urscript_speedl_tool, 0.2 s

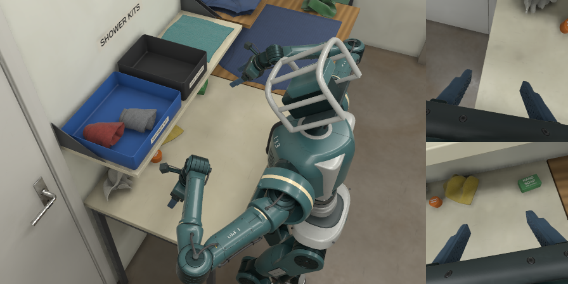R 89 1213 1406, -66 72 23, 34 1 94, 92. L -127 1224 830, -35 92 16, 42 0 91, 80. Base. Camera 2255, -1 76 65, 100 1 0

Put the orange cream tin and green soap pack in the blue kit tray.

speedl(in_tool([-0.051, 0.000, 0.053, 0.00, 0.00, 0.00]), a=5) # right
rq_move(42) # right
speedl(in_tool([-0.027, 0.000, 0.065, 0.00, 0.00, 0.00]), a=5) # left
rq_move(70) # left
set_base([0.000, 0.000, 0.00])
